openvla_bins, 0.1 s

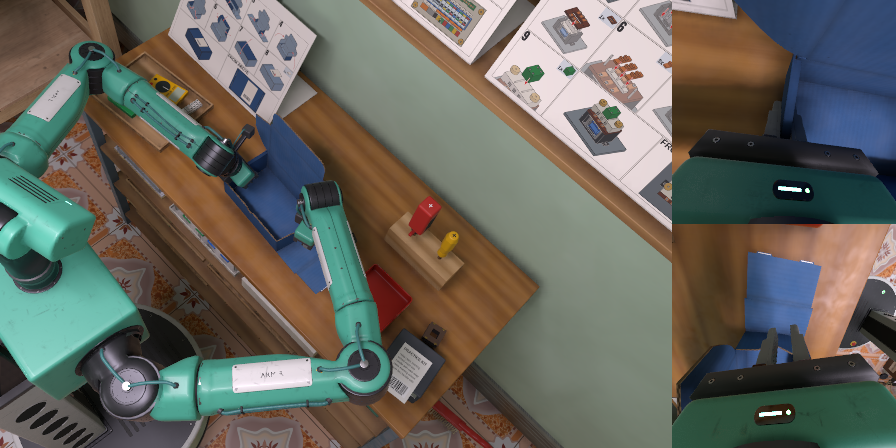R -59 38 1487, -14 43 89, -50 75 -44, 19. L -220 -134 1629, 28 9 96, 65 72 -25, 9. Base. Camera 1446, 13 -43 -89

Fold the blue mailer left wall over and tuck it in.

132 135 128 132 116 103 34 125 125 129 128 128 128 16 128 128 128
